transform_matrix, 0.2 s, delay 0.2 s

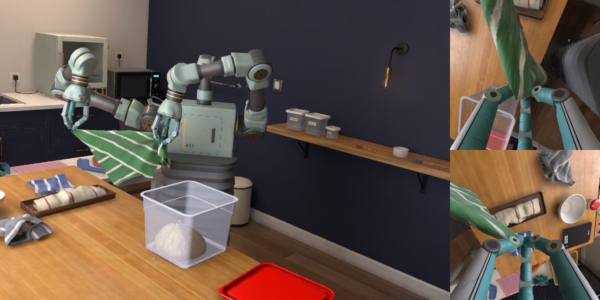R 336 -461 1198, 14 -14 -98, 1 -99 14, 0, tips 0 -9 146, 4 1 143, -6 6 145. L 364 -128 1180, 8 -21 -97, -99 -10 -6, 3, tips 0 11 145, 8 -4 144, -8 -3 144. Base. Camera 1942 76 1579, -97 1 -25, -1 100 9
right matrix: 0.990 0.005 0.142 0.336 0.026 -0.990 -0.142 -0.461 0.139 0.144 -0.980 1.198; gripper: 0.000; thumb: 0.000 -0.009 0.146; index: 0.004 0.001 0.143; middle: -0.006 0.006 0.145
left matrix: 0.089 -0.992 0.085 0.364 -0.973 -0.104 -0.206 -0.128 0.213 -0.064 -0.975 1.180; gripper: 0.003; thumb: 0.000 0.011 0.145; index: 0.008 -0.004 0.144; middle: -0.008 -0.003 0.144
base: 0.000 0.000 0.000

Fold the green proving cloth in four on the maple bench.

right matrix: 0.990 0.006 0.143 0.336 0.026 -0.990 -0.142 -0.461 0.140 0.144 -0.980 1.198; thumb: 0.000 0.000 0.141; index: -0.004 -0.002 0.139; middle: 0.003 -0.002 0.138
left matrix: 0.088 -0.992 0.086 0.365 -0.973 -0.104 -0.206 -0.128 0.214 -0.066 -0.975 1.179; gripper: 0.000; thumb: 0.000 0.003 0.141; index: -0.001 0.001 0.139; middle: 0.001 0.000 0.139
